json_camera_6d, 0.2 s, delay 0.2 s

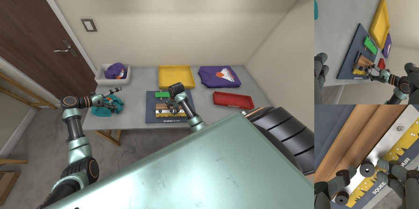R 109 41 792, 0 53 85, 67 63 -40, 34, tips 0 -26 146, 12 25 146, -12 24 146. L -256 -39 668, 70 -16 70, 41 -71 -57, 126, tips 0 75 145, 12 -74 147, -12 -74 147. Base. Camera 1554, 0 -53 -85
{"right": {"position": [0.109, 0.041, 0.792], "rotation": [0.743, -0.566, 0.357, 0.669, 0.628, -0.397], "gripper": 0.034, "thumb": [0.000, -0.026, 0.146], "index": [0.012, 0.025, 0.146], "middle": [-0.012, 0.024, 0.146]}, "left": {"position": [-0.256, -0.039, 0.668], "rotation": [-0.590, -0.684, 0.430, 0.407, -0.711, -0.573], "gripper": 0.126, "thumb": [0.000, 0.075, 0.145], "index": [0.012, -0.074, 0.147], "middle": [-0.012, -0.074, 0.147]}, "base": [0.000, 0.000, 0.000]}

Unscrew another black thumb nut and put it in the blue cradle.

{"right": {"position": [0.108, 0.043, 0.795], "rotation": [0.743, -0.567, 0.357, 0.670, 0.628, -0.396], "gripper": 0.017, "thumb": [0.000, -0.016, 0.146], "index": [0.012, 0.016, 0.147], "middle": [-0.012, 0.017, 0.147]}, "left": {"position": [-0.257, -0.039, 0.669], "rotation": [-0.590, -0.684, 0.428, 0.408, -0.711, -0.573], "gripper": 0.126, "thumb": [0.000, 0.075, 0.145], "index": [0.012, -0.074, 0.147], "middle": [-0.012, -0.074, 0.147]}, "base": [0.000, 0.000, 0.000]}
